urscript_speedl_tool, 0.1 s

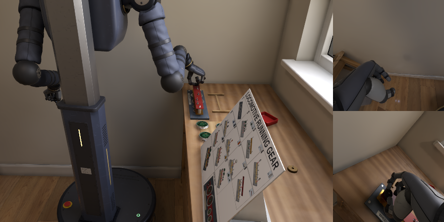R 166 609 1378, 0 100 0, 98 0 22, 6, tips 11 33 106, 24 64 108, 6 45 70, -10 41 62, -21 40 56. L -590 712 1340, 0 100 0, 59 0 -81, 10, tips 15 -29 124, 15 -64 126, 6 -44 74, -10 -40 66, -22 -39 59. Base. Camera 1418, 0 49 87, 100 -1 0

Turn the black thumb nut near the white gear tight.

speedl(in_tool([0.000, 0.000, 0.000, 0.00, 0.00, 0.00]), a=5) # right
rq_move(255) # right
set_thumb([0.012, 0.002, 0.000]) # right
set_index([-0.023, 0.002, 0.002]) # right
set_middle([0.000, 0.000, 0.000]) # right
set_ring([0.000, 0.000, 0.000]) # right
set_little([0.000, 0.000, 0.000]) # right
speedl(in_tool([0.000, 0.000, 0.000, 0.00, 0.00, 0.00]), a=5) # left
rq_move(228) # left
set_thumb([0.000, 0.000, 0.000]) # left
set_index([0.000, 0.000, 0.000]) # left
set_middle([0.000, 0.000, 0.000]) # left
set_ring([0.000, 0.000, 0.000]) # left
set_little([0.000, 0.000, 0.000]) # left
set_base([0.000, 0.000, 0.00])
